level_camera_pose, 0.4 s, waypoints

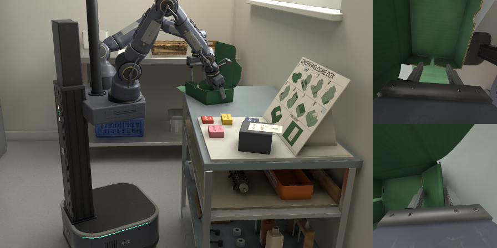R 176 507 1871, 33 88 33, 41 18 -89, 56. L 66 476 2058, 1 100 0, -90 0 -44, 59. Base. Camera 554, 1 34 94, 100 -2 0
R544627718533588533541518411056 L517619764501600500410500456059 B500500500

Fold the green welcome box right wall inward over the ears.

R546630715552582524543500409056 L516621764500600500410500456059
